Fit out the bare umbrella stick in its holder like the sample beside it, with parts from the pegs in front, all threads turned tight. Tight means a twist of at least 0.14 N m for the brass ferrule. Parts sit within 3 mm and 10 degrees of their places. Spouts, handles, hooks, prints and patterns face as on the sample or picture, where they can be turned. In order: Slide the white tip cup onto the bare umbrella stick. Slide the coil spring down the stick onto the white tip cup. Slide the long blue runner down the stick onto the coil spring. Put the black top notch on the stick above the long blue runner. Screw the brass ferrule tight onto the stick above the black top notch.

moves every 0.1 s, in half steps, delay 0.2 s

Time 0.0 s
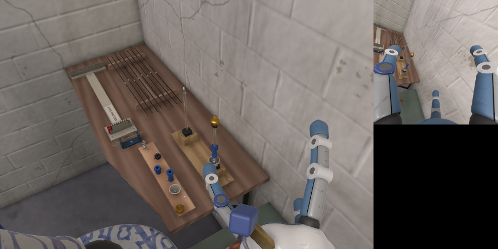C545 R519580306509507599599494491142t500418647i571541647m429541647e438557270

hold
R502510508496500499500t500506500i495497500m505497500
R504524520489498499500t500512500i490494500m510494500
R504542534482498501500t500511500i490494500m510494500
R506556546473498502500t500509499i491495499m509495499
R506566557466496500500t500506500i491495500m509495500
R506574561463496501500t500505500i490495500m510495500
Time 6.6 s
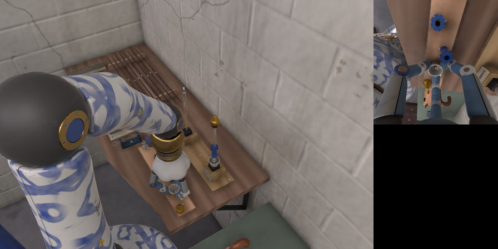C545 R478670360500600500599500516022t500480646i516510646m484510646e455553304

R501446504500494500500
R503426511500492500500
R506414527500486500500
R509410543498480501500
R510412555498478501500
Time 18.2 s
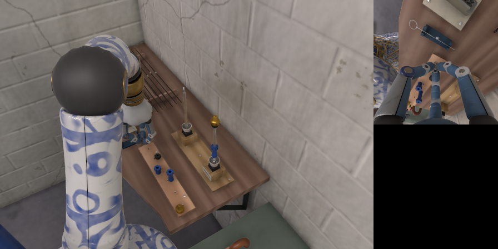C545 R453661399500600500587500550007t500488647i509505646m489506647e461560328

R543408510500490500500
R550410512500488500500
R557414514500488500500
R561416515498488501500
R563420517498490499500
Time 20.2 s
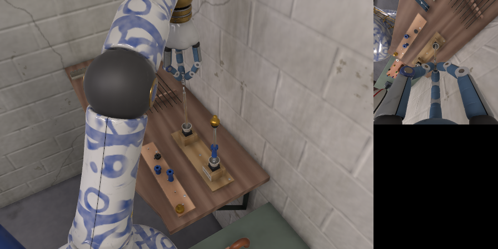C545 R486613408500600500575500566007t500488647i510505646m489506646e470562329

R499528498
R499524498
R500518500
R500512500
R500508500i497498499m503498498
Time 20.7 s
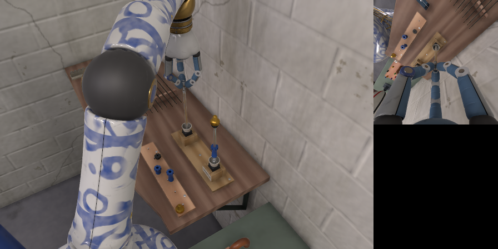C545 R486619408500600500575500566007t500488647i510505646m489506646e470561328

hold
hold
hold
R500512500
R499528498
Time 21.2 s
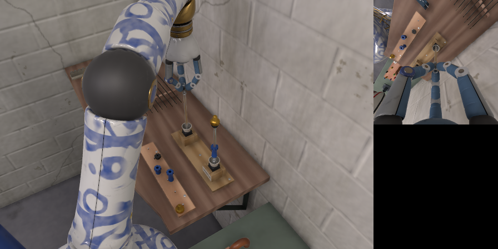C545 R486621408500600500575500566008t500488647i510505647m489506646e470561328

R499542498505500494500
R497548497511500486500
R497546497517500480500
R497540497520500477500
R496536495522500477500
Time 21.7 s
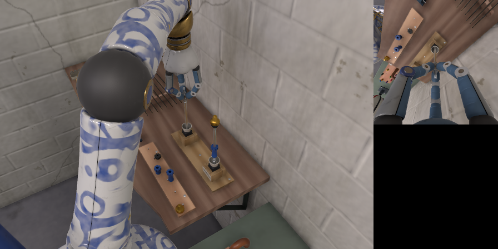C545 R486631408506600505575492566008t500488647i510505647m489506646e467559324

R494536495522500475500
R497538497522500475500
R497542497520500477500
R497552497517500480500
R495562497512500486500
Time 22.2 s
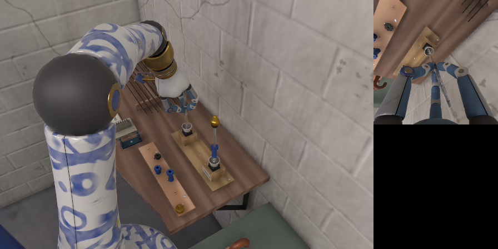C545 R485641407528593525569463561008t500489646i510505647m488506646e459555316

R498554499507500494500
R499536498
R499520498
R500510500
R502504499i496499498
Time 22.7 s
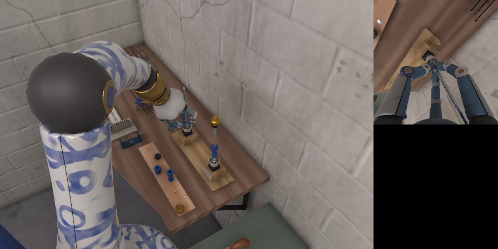C545 R485654407536588532566452558008t500489646i510505647m488507647e459556319

hold
hold
hold
Rt500501499i498499499m502498499
Rt500499500i500499500m501500500
Ri501500500m499500500
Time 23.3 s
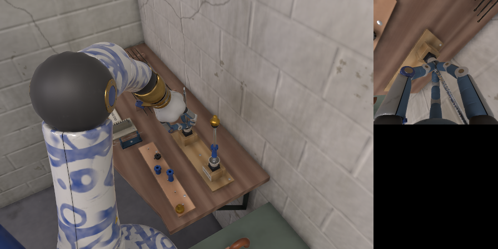C545 R485655407535588532566453558008t500489646i510505647m488507647e459556319

R500500500502502499500t500498500i502501500m498501500
Rt500498500
R500500500500500500500t500497500i502502500m497502500
Rt500495501i505504500m497502500
Rt500495501i504503500m498501500
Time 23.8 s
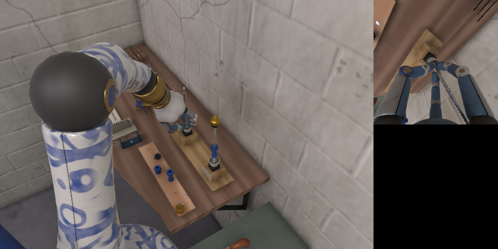C545 R485655407536588532566452557012t500487646i512506647m486508647e459556319

Rt500495501
Rt500495501
R499496498t500492501i503502500m497502500
R494488495t500488501i505503500m495503500
R488476489498500501500t500488501
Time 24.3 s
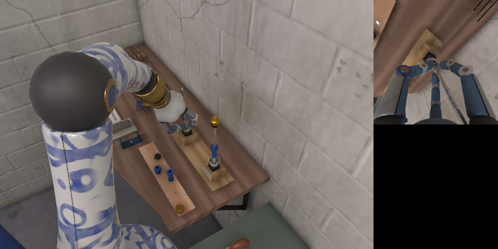C545 R485655407536588532566452558020t500483646i516509647m484509647e459556319

R482458480495502506500t500496501
R476452463491506513500t500502500
R474464441485510521500t500504500
R475488424481512527500
R481514422479514529500
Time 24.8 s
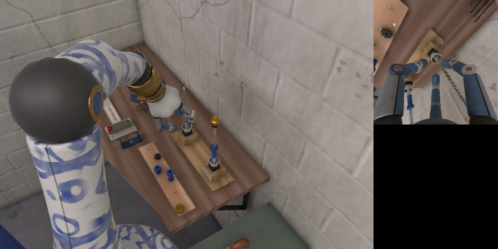C545 R480646400531591527571459558033t500474647i521512647m479512647e455553310

R488532424479514529500
R491542421478514530500
R492542425479514527500
R492534438485510521500
R493524454491506513500
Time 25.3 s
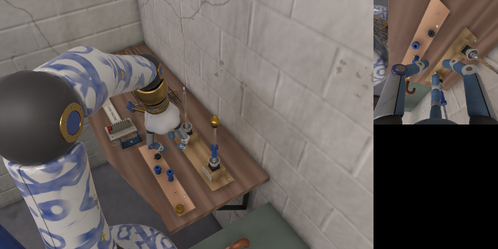C545 R476653378508599506585490552032t500476647i521512647m479512647e454553305

R495516476493504506500
R500510492
hold
R500502500
hold
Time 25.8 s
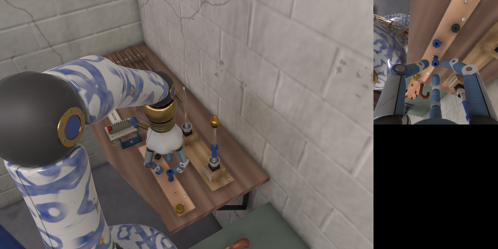C545 R474658370500600500587500549032t500476647i521512647m479512647e454553305

R500500500
hold
hold
R500518500
R499536498
R500544500
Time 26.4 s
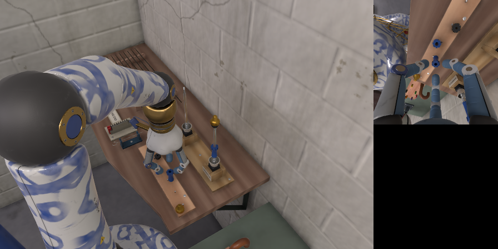C545 R474660370500600500587500549032t500476647i521512647m479512647e455553306

R500540500
R500530500
R500518500
R500508500
hold
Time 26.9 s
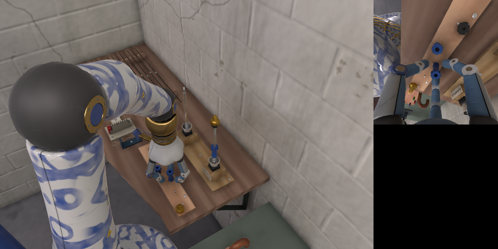C545 R474669370500600499587500549032t500476647i521512647m479512647e458554311

hold
R502502499t500504500i496498500m503498500
Rt500506500i495497500m505497500
Rt500506500i495497500
Rt500506500i494497500m505497500
R500500500t500506500i494497500m505497500
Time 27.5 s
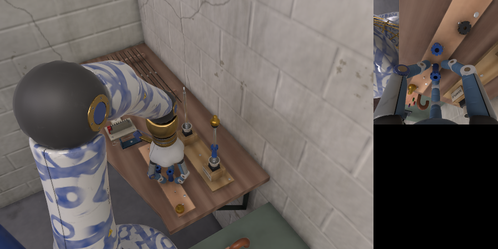C545 R474670370500600500587500549023t500481647i517510647m483510647e459554311

Rt500506500i494497500m505497500
Rt500506499i494496499m506497499
Rt500501499i494496499m506497499
Rt500504498i495497497m505497497
Rm505497497
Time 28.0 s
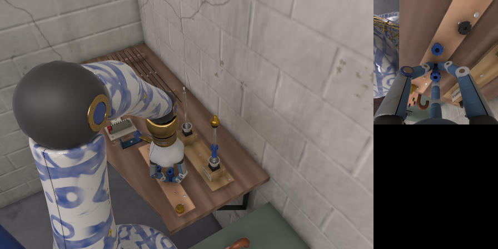C545 R474670370500600500587500549012t500487647i511507648m487507648e459554311

Rt500505498
Ri495498497
hold
hold
R500488500
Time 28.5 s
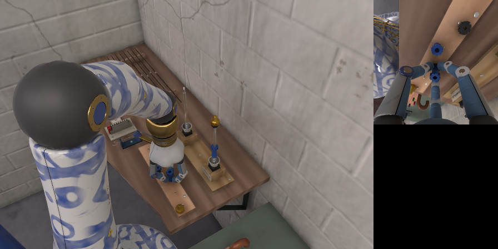C545 R474670370500600500587500549011t500487647i511506647m488507647e459554311

R500472500502500499500
R501448504
R503424511500502500500
R507410525498506501500
R513404538498508501500
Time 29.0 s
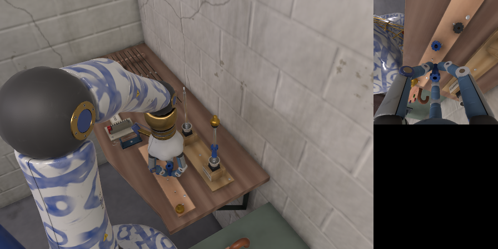C545 R475659371500600501587499548011t500487647i511506647m487507647e454553306

R517404549500510500500
R517408556500510500500
R518412561500510500500
R522416566500510500500
R524420572500508500500
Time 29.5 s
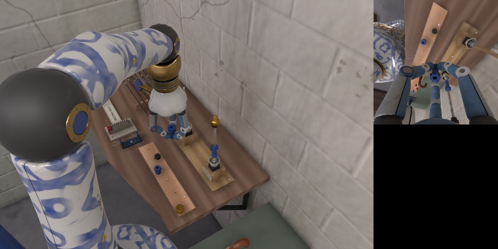C545 R479633384500600500591500541011t500487647i511506647m487507647e456553308

R522426575500508500500
R521438571500508500500
R519454563500506500500
R515476550
R510494534500502500500
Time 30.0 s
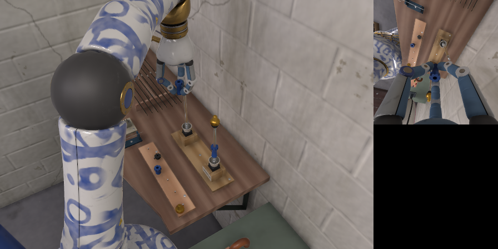C545 R484616401500600500594500534011t500487647i511506647m487507647e464557321

R506504519
R502506508
hold
hold
hold
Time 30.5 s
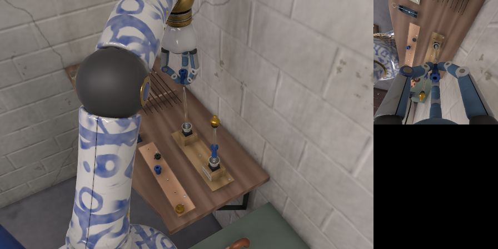C545 R486615408500600500594500533011t500487647i511506647m487507647e468561329

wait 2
R501510502498500499500
R501520502494500500500
R501528502
R500532500
R500528500
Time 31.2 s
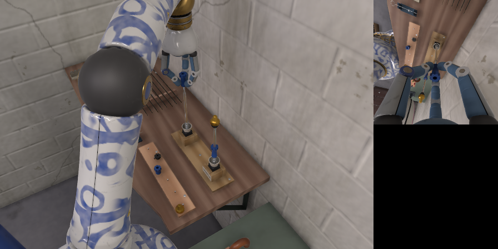C545 R486619408500600497594501533011t500487647i511506647m487507647e468562331

R500520500
R500514500
R500510500
hold
Ri496498498m506497497
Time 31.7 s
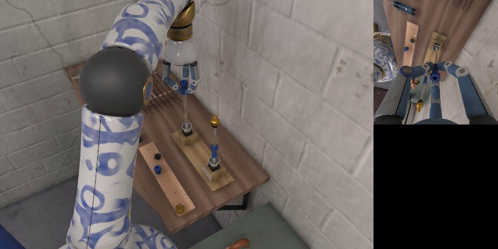C545 R486624408500600497594501533011t500487647i511506647m487507647e468562331

hold
hold
R500512500501500496500
R499526498502500491500
R498534499506500486500
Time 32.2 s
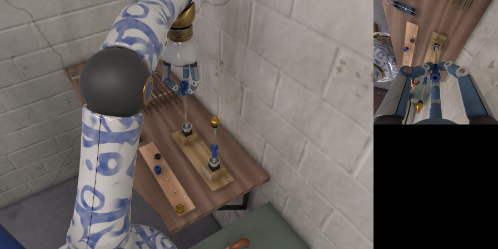C545 R486625408501600497594500533011t500487647i511507647m488507647e468562330

R496538499508500479500
R495540497508500472500
R495540497510500470500
R495538497512500469500
R495540497512500469500
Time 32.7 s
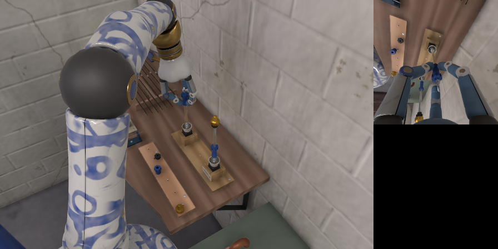C545 R485636408522598504592478532011t500487646i511507647m488507647e462559326

R495546497510500470500
R496548499508500472500
R498544501507500481500
R499534498503500491500
R502522499
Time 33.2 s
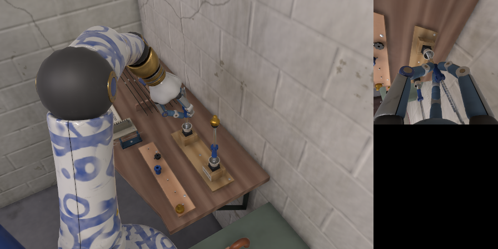C545 R485646408544589512584455530011t500488646i511507647m487508647e458558326

R502512499
hold
hold
Rt500501500i494499498m506495496
hold
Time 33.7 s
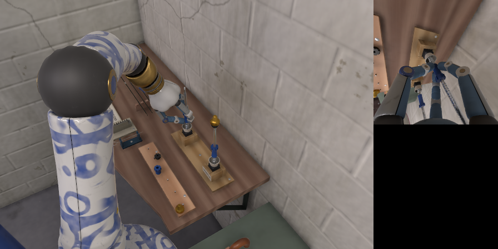C545 R485651408546588513583453529011t500488646i511507647m487508648e457559327

Ri496499498m505496497
R500502500502500499500t500501500i499499499m502499499
Rt500500499i501500500m500501500
Rt500499499i502500500m499501500
R502498499t500498500i502501500m499501500
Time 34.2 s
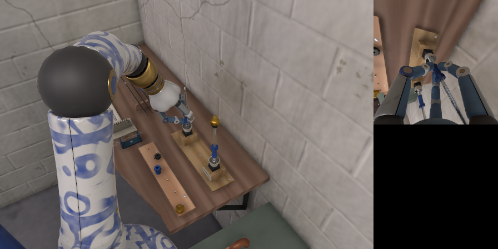C545 R485651408546588513583452529013t500487646i512507647m486509648e457559327

Rt500498500i502501500m498501500
Rt500494500i506503499m496503499
Rt500487500i509506499m492504499
hold
Rt500494500i505503500m495502500
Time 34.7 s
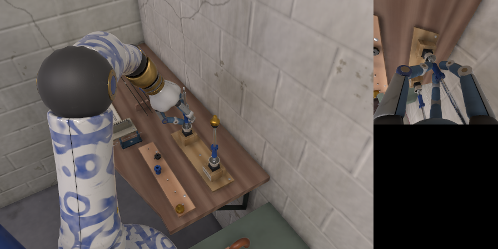C545 R485651408546588513583452529021t500483646i515509647m483510647e457559327

R498500501t500500501m499500500
R491498498
R481496493t500501500
R467494489499502502500
R458492485499504504500
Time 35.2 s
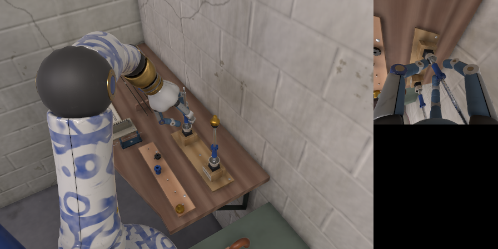C545 R483650407546588513583452529034t500475647i522513646m478513647e456558327

R455492482500512513500
R457496482499520519500
R463502482499522523500
R469506480499524523500
R477512478499524523500
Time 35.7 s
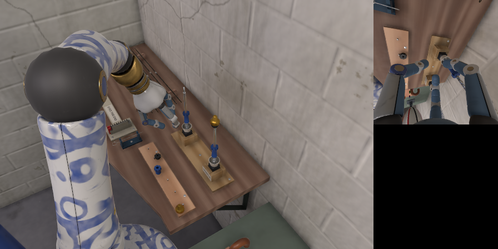C545 R471650402536593508591464518034t500475646i522513646m478512647e455557324

R483518478501524525500
R489522476501524525500
R491526476499522523500
R493530475499522523500
R494530473501522523500
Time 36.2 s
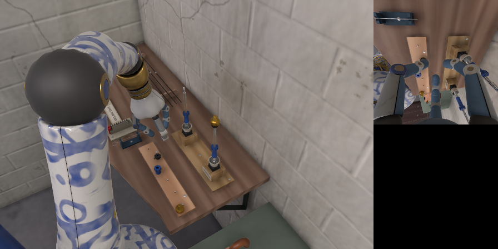C545 R466655396515599502599485496034t500475646i522513646m478512647e457557322

R493524475499518519500
R490516480500514515500
R492512488
R496510495499502502500
R499506498
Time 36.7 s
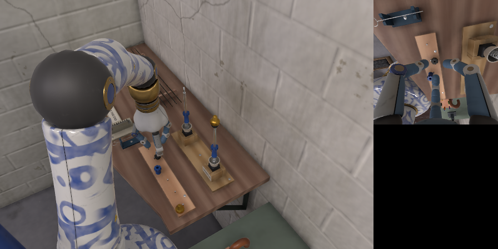C545 R464661390501600501598499482034t500475646i522513646m478512647e458556321

hold
hold
hold
R500514500t500501499i498499499m502499499
R500530500t500503499i496498498m505497498
R500536500t500501500i499499500m502499500
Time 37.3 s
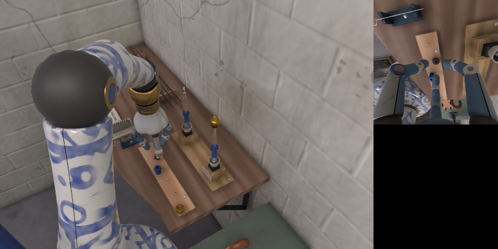C545 R464662390500600500598500482034t500475646i522513646m478512647e459557322

R500532500t500502500i497498499m503498499
R500524500
R500514500t500500501i501500501m499501501
R500506500t500501500i499499500m502499500
Rt500499500i502501501m498501501
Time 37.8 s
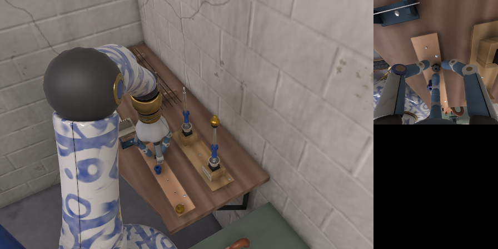C545 R464670390500600500598500482027t500478646i518510645m482510645e460558326

Rt500499501i501501501
R502500499
Rm498501501
hold
Rt500502500i498499500m502499500
Rt500505500i495497500m504498500
hold
Rt500505500i495497500m504498500
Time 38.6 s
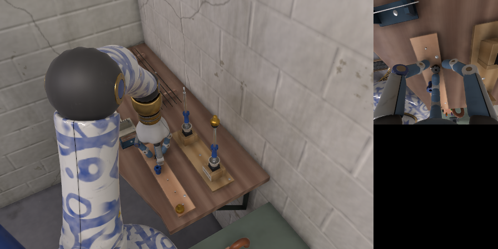C545 R464670390500600500598500482029t500478647i519511647m481511647e460558326

Rt500505500i495497500m504497500
Rt500505500i499500500m504497500
R500502500500500500500t500505500i500500499m504497500
Rt500505500m505498500
Rt500502499i494496498m503498499
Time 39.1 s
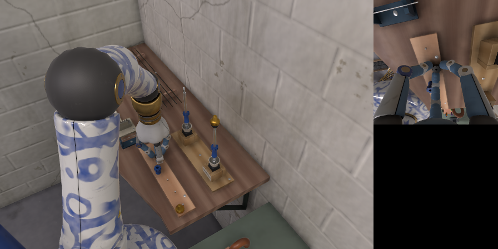C545 R464670390500600500598500482017t500485647i515509648m486508647e460558326

Rt500504497i490494496m505497496
hold
Ri492495497m504499498
Rt500503499
hold
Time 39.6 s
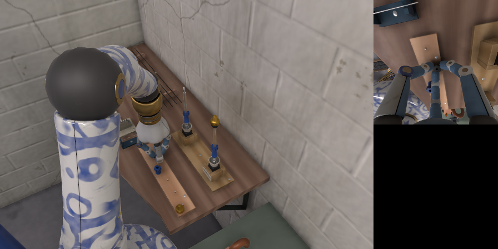C545 R464671390500600500598500482013t500487646i515509647m488506645e460558326

hold
R499490498
R499474498
R500450500500494500500
R503430503500486500500
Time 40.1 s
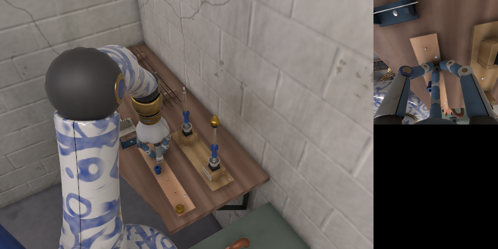C545 R464669390500600500598500482014t500487646i514509648m488506646e460558324

R508416506501476502500
R511410509501468502500i493494496m505500498
R516416510500466500500
R519422513500464500500
R522426516500464500500
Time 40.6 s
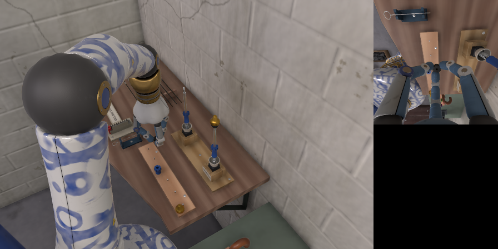C545 R465651391500600501600500498014t500487646i514509648m488506646e457555317

R524430518500464500500
R529432521500464500500
R532434524502464499500
R538436528502464499500
R543438533500466500500
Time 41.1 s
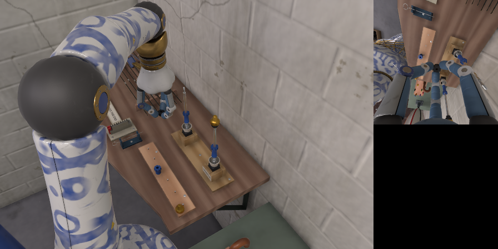C545 R471630395499600501595500532013t500486646i515508647m488507646e458555316

R548450536500470500500
R546466536500476500500
R538486530500484500500
R527500521500490500500
R516504510501494498500
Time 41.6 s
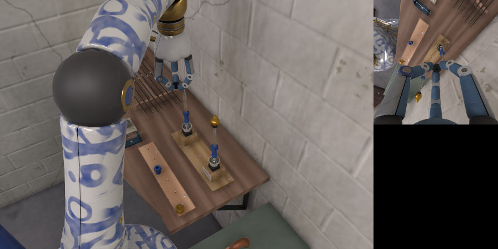C545 R483615405499600502581500559013t500486646i515508647m488507646e466559326

R506506505
hold
R500502500
hold
hold
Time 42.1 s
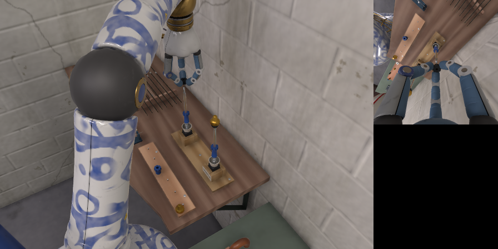C545 R486616407500600502578499562013t500486646i515508647m488507646e467560327

hold
R498508501501500502500
R498514501
R500516500502500501500i492495496m503499499
R500514500
R500510500
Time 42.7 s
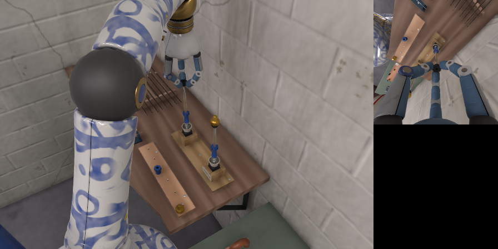C545 R486618407499600503579499562013t500486646i515508647m488507646e467560327

R500506500
Rt500502499m503500499
Ri494496497m503501499
hold
hold
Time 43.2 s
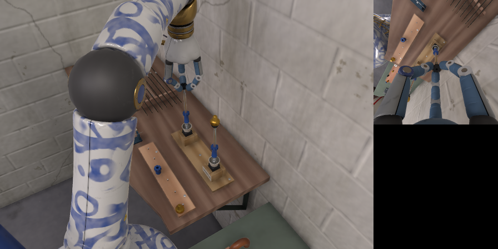C545 R486620407498600504579499562014t500486646i514508647m488506646e467560326

R500506500
R500512500
R500514500
R501514498
R502512499
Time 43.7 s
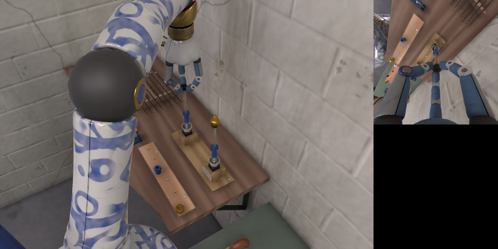C545 R486622407498600503579499562014t500486646i514508647m488507646e467560326

R500506500
hold
hold
hold
Rt500501499i497498498m501500499
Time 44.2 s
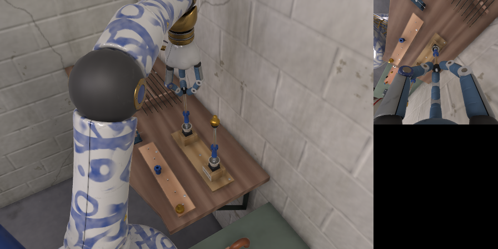C545 R486624407498600504579499562014t500486646i514508647m488507646e467560326

Rt500499500i499500500m501500500
Ri501500500m499501500
R500500500500502500500t500498500i501501500m498501500
Rt500498500i502501500m498502500
Rt500497500i503501500m497502500
Rt500494500i504502499m495503500
